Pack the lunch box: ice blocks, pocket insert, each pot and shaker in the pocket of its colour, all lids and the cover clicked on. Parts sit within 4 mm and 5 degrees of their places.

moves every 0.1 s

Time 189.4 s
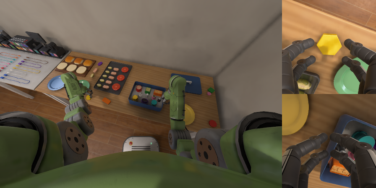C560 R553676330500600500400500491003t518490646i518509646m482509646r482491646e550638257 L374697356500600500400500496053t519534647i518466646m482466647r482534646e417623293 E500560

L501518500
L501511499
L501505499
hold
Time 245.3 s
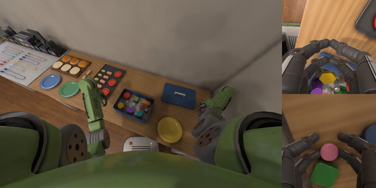C560 R638702319486597481419500559031t518476647i518523647m482525647r482475646e590625280 L424676327500600500499500600000t518507646i518494646m482493646r482506646e446633256 E500560

Rt500510497i500488496m500486496r500513496
hold
hold
hold
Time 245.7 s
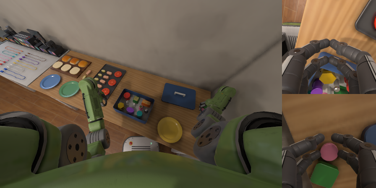C560 R638702319486597481419500559009t518486644i518511643m482524646r482476646e590626280 L424676327500600500499500600000t518507646i518494646m482493646r482506646e446633256 E500560

hold
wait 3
R496491500
R490481502500499500500
R476476506500497500500
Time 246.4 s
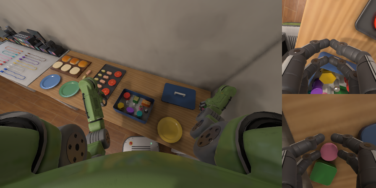C560 R637699319486597481419500559009t518486644i518511643m482524646r482476646e588626280 L424676327500600500499500600000t518507646i518494646m482493646r482506646e446633256 E500560

R460477510500496500500
R449480513500495500500 Lt500497499r500497498
R446483514499494500500
R444487513499494501500
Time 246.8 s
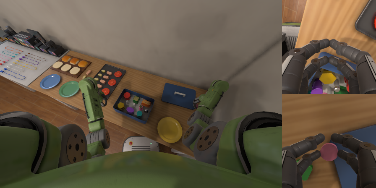C560 R619691324489597480415501553009t518486644i518511643m482524646r482476646e577631277 L424676327500600500499500600000t518507646i518494646m482493646r482506646e446633256 E500560

R443489512500495501500
R443490510500495501500
R444490508500495501500
R443490506500494501500
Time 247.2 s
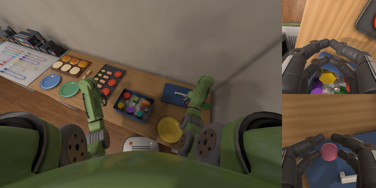C560 R596687329490597479411501546009t518486644i518511643m482524646r482476646e566633274 L424676327500600500499500600000t518507646i518494646m482493646r482507646e446633256 E500560

R443491505500495501500
R443491504500495501500
R443491502499495501500
R443490500499495501500
